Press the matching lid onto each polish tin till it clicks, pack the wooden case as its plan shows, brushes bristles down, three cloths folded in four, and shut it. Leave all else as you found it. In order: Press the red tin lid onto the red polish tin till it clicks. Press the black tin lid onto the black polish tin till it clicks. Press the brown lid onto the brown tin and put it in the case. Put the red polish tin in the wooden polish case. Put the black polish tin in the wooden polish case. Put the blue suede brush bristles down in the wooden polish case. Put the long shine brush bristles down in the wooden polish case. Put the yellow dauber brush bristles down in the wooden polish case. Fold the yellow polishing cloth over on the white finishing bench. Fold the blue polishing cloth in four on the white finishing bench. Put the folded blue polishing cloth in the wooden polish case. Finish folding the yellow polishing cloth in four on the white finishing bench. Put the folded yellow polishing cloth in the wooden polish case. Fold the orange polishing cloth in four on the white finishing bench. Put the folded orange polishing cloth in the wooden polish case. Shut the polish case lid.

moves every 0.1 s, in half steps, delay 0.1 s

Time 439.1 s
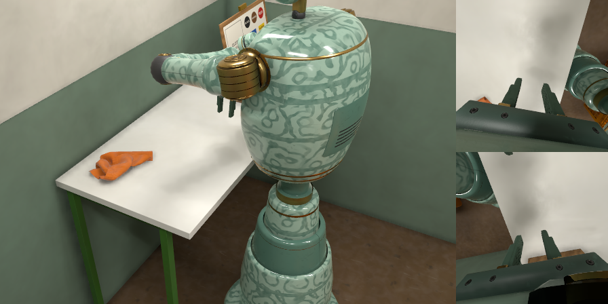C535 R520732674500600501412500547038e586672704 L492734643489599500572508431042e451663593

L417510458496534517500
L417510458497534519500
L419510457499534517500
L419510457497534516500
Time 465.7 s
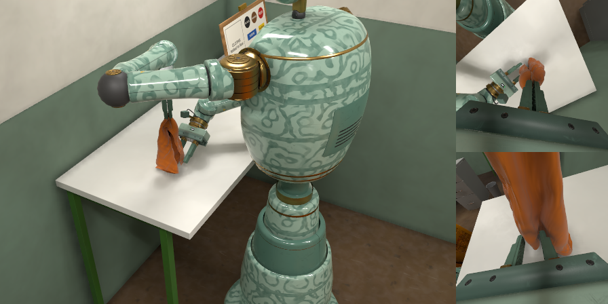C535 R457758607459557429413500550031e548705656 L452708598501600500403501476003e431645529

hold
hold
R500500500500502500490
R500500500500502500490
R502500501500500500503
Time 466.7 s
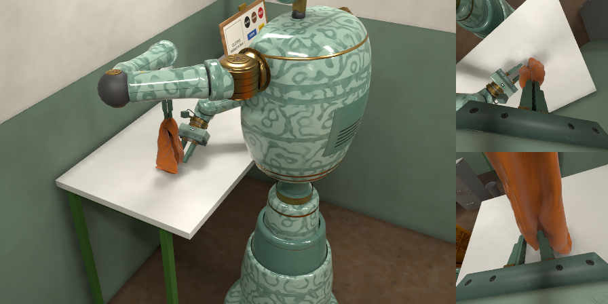C535 R457758607459557429414500550014e549705656 L452708598501600500403501476003e431645529

hold
hold
R500500500500500500494
hold
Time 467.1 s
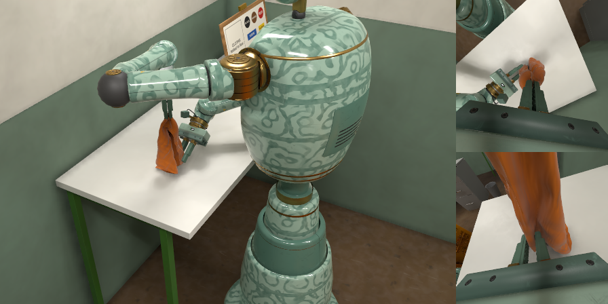C535 R457758607459557429414500550010e549705656 L452708598501600500403501476003e431645529

hold
hold
R500498500500500500495
R500498500500500500495
hold
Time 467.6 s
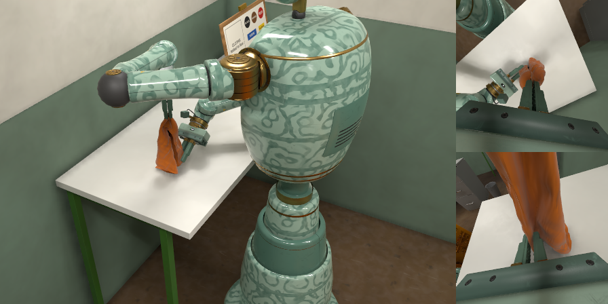C535 R457758607459557429414500550008e548705656 L452708598501600500403501476003e431645529

hold
hold
R501500498
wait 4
R503496500501502498500 L499498502500498500500
R505492497503506497500 L496498502500496500500
R511486491507512495500 L493498502499492502500
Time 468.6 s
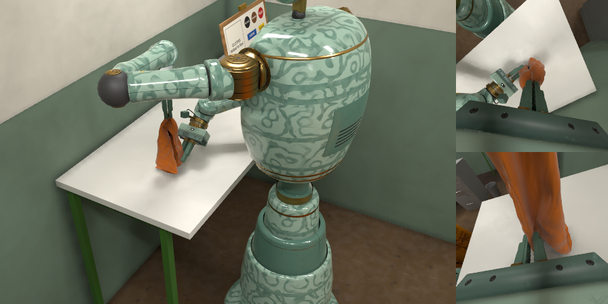C535 R458758607459558430414501551008e549705657 L452708598501600500403501475003e431645529

R515480486508518494500 L492500503497488503500
R518474482508522491500 L489500504497486503500
R523472480509524489500 L488500505497484503500e498488509
R524470478509526489500 L485498505496482502500
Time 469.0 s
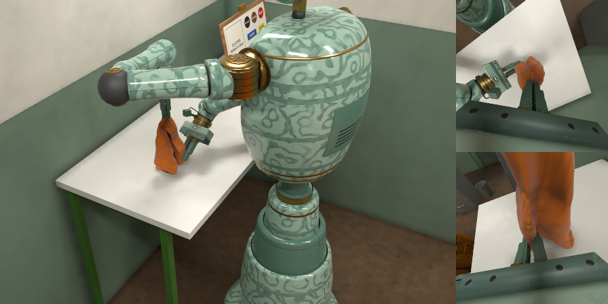C535 R461753603452565441423502564008e554705663 L449708599499600498406498465003e430644531

R524468478509526489500 L484498507496482502500
R523468480509526489500 L485498505497482503500
R520470480509528489500 L485500505497482503500
R518468482509528489500 L485500505497482503500
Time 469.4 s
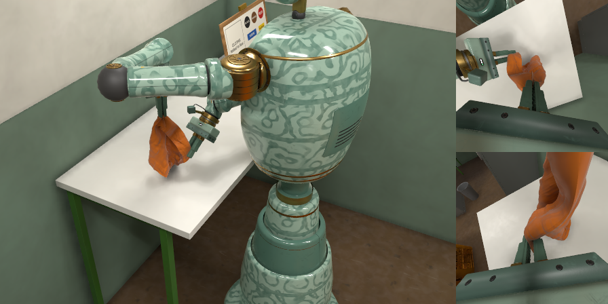C535 R466747600448571453435502576008e557708662 L446708600498600496411496454003e430643533

R518466482510528488500 L485500505497484503500
R517466483510528488500 L485500505497484503500
R514466483508526488500 L486500507497482503500
R513468485503526487500 L488498505497482503500
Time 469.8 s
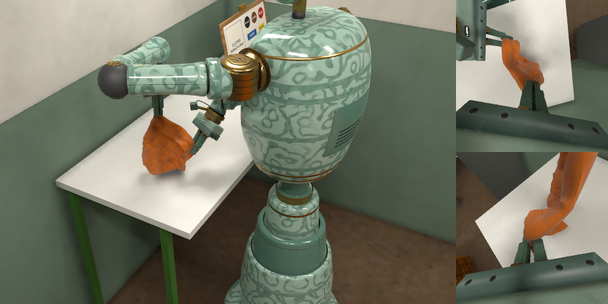C535 R470739596446579471453501588008e556710655 L443708601496600493419493442003e430642535

R512470486500524484500 L488498505497484503500
R510472488496522483500 L488500505499488504500
R509474487492522482500 L488500505500488503500
R508476488489522482500 L489500504499488502500
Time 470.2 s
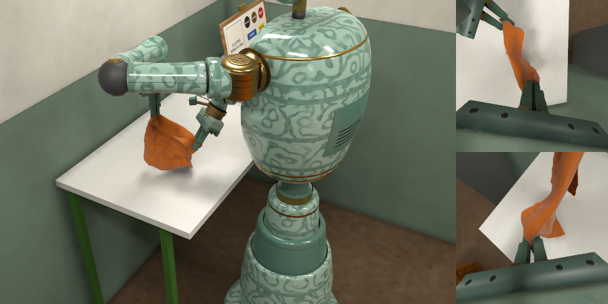C535 R472733593451584477469508595008e553711648 L440708603495600492425491434003e430641537

R506474487489522482500 L489500504497488503500
R506474487489520482500 L490500505499488504500
R505474488489520482500 L490500505500488503500
R503472490489522482500e476486482 L490500502499488502500
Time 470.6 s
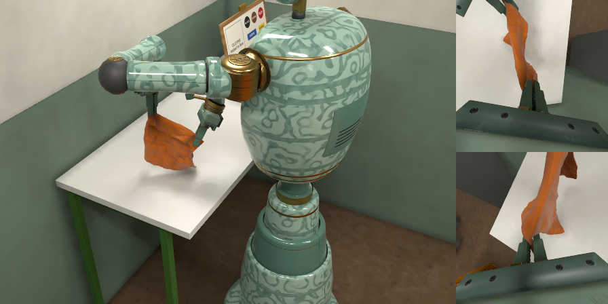C535 R473729591458588477484518597008e550710641 L438708603494599490431489429003e430641539

R502472488489522482500e467478498 L489500504499488502500
R501470490489520482500e462472507 L490500505497488503500
R502472488488520480500e464472509 L490502505497488503500
R502470488487522481500e467474501 L490500505499488504500
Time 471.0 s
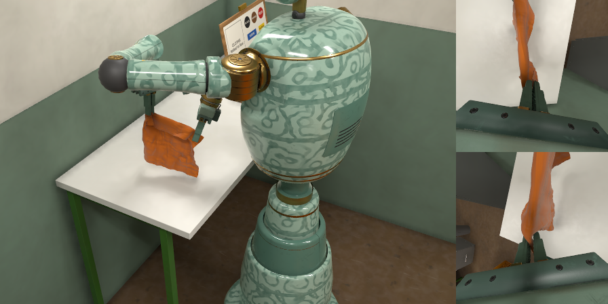C535 R473723589465591475502527596008e543705641 L435709604493599488437487423003e430640541

R502470488489522482500e469474505 L490500502500488503500
R502470488489520482500e467470511 L489500504500488503500
R502470488489520482500e468470510 L490500505499488502500
R502468488489522482500e471468512 L490500505497488503500
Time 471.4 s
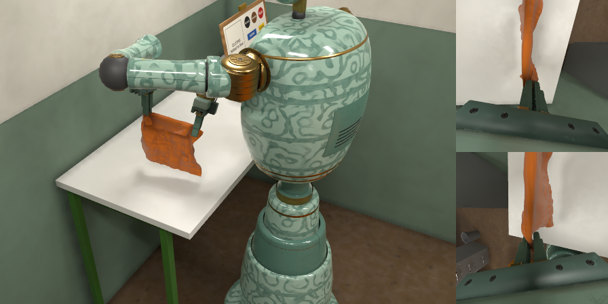C535 R473717586474592472520533592008e536700643 L433709605493599487444485418003e430640542

R502468488489520482500e470462517 L490500505497488503500
R502472488489518482500e474466515 L489500504500490503500
R503476490490516487500e479470516 L489500504500492503500
R502482491492512491500e484476515 L492500503500494503500
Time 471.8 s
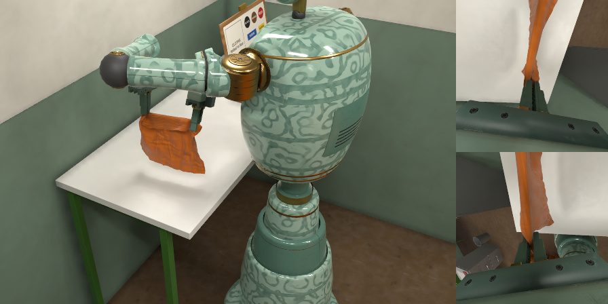C535 R473711584481593468540537584008e531692646 L431709606493599485452483414003e430640544

R504488493495506493500e490480515 L495498503500496503500
hold
R505498497498500499500 L494498500
hold
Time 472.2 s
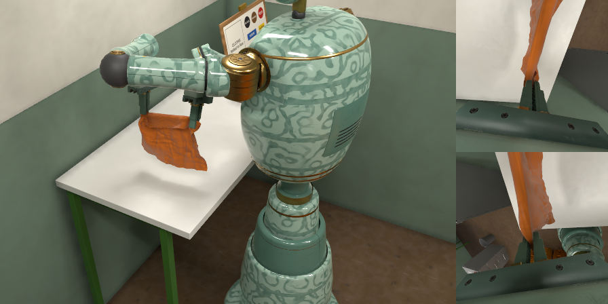C535 R473709584483593467544537582008e529690648 L431709606493599484453483413003e430639544

hold
hold
hold
hold
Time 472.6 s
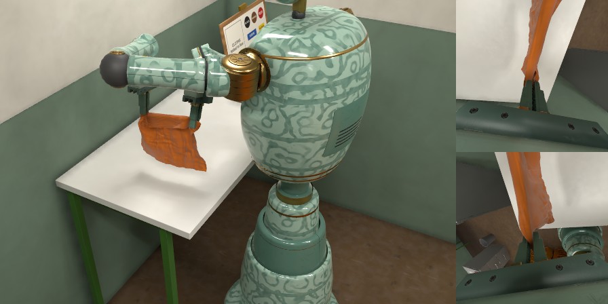C535 R473709584483593467544537582008e529690648 L431709606493599484453483413003e430639544

hold
hold
hold
hold
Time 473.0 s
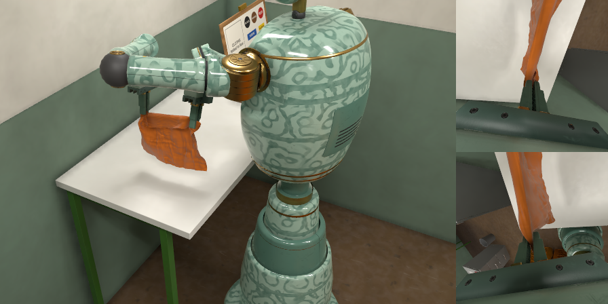C535 R473709584483593467544537582008e529690648 L431709606493599484453483413003e430639544

hold
hold
hold
hold
